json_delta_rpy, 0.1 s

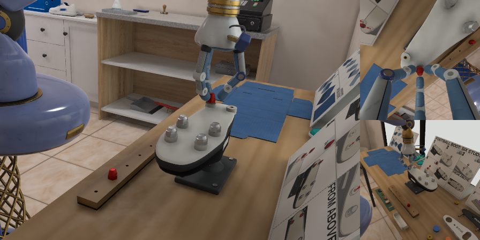R 525 95 160, -1 0 -100, -98 -21 1, 21, tips 0 -19 146, 16 10 146, -16 9 146. Base. Camera 703 -518 356, -34 86 -38, 91 40 8

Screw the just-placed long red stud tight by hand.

{"arm": {"rotation": {"roll": 0.1, "pitch": 0.4, "yaw": 12.0}, "grip": 0.16}}
